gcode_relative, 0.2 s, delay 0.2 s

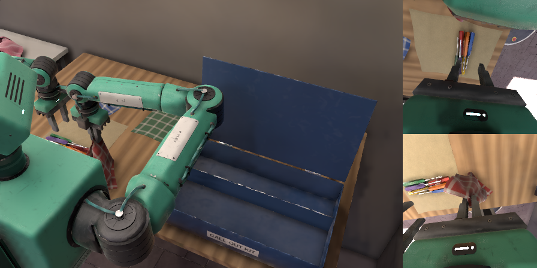R 425 128 154, 2 1 -100, 0 -100 -1, 9. L 420 266 167, 0 -1 -100, -100 0 0, 42. Base. Camera -251 -568 1041, 65 30 -69, 43 -90 1

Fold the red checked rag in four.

T1 G91 G1 X0.5 Y-14.3 Z-16.2 A3.6 B0.1 C0.0 S4.3
T2 G91 G1 X0.0 Y4.8 Z0.9
